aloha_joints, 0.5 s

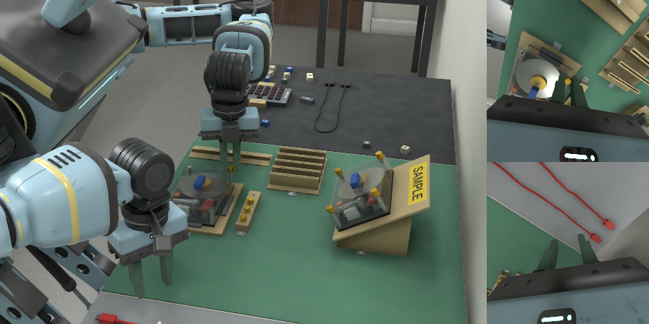R joints 147 72 -111 131 -84 87 98, 390 -318 72, 0 0 -100, -65 -76 0, 39. L joints 124 26 -88 117 -88 91 -162, 415 65 63, 0 0 -100, 95 30 0, 12. Torso joints 320. Base. Camera 715 -1060 765, -20 83 -51, 97 23 0
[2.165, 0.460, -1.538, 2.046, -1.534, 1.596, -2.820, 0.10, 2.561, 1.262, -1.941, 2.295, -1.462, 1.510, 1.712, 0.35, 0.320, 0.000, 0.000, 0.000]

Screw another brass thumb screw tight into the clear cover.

[2.171, 0.459, -1.533, 2.046, -1.526, 1.601, -2.816, 0.24, 2.561, 1.262, -1.941, 2.295, -1.462, 1.510, 1.713, 0.35, 0.320, 0.000, 0.000, 0.000]
